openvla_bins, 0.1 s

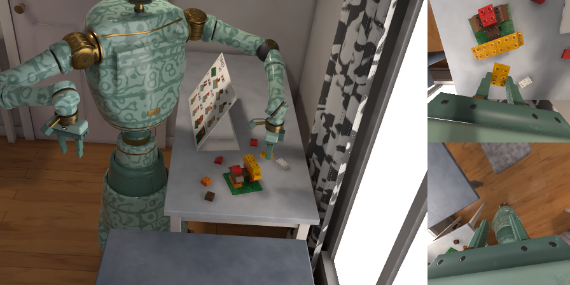R -453 28 1505, -7 80 60, -96 -23 18, 45. L 216 43 1840, -7 80 59, 23 -57 79, 31. Base. Camera 1265, 7 -80 -60

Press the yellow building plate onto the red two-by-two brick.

128 128 128 128 128 128 105 111 130 125 129 117 119 48 128 128 128
